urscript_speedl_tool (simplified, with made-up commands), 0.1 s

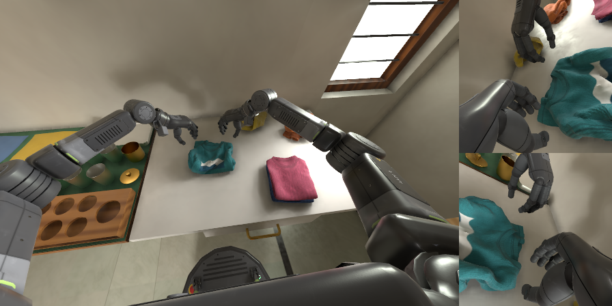R 1 469 504, -8 100 4, -92 -9 38, 38, tips 15 20 125, 21 73 126, 5 74 125, -12 74 121, -28 76 109. L -172 469 466, 7 100 5, -77 9 -64, 37, tips 15 -21 124, 21 -73 126, 4 -73 126, -12 -74 122, -27 -76 109. Base. Head -8 48. Camera 1381, 0 77 64, 100 -1 0

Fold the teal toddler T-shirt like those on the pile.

right: speedl(in_tool([0.023, -0.027, 0.036, -0.04, 0.12, -0.60]), a=5)
right: rq_move(154)
right: set_thumb([0.000, 0.000, 0.000])
right: set_index([0.000, 0.000, 0.000])
right: set_middle([0.000, 0.000, 0.000])
right: set_ring([0.000, 0.000, 0.000])
right: set_little([0.000, 0.000, 0.000])
left: speedl(in_tool([0.042, 0.036, 0.035, 0.13, 0.01, 0.53]), a=5)
left: rq_move(157)
left: set_thumb([0.000, 0.000, 0.000])
left: set_index([0.000, 0.000, 0.000])
left: set_middle([0.000, 0.000, 0.000])
left: set_ring([0.000, 0.000, 0.000])
left: set_little([0.000, 0.000, 0.000])
set_base([0.000, 0.000, 0.00])
set_head([0.00, 0.00])
